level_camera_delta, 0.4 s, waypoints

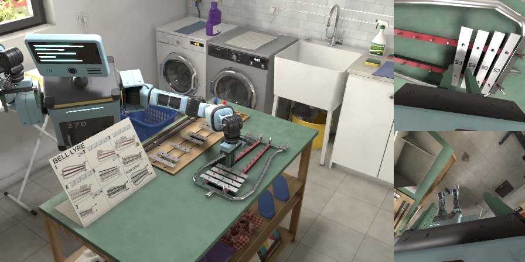R -703 759 1454, 0 100 0, -96 0 -29, 110. L 154 1073 1506, 0 100 0, -59 0 -81, 27. Base. Camera 1145, 0 51 86, 100 0 0

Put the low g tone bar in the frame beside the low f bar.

R500500500 L359486539500501501500 B500500500
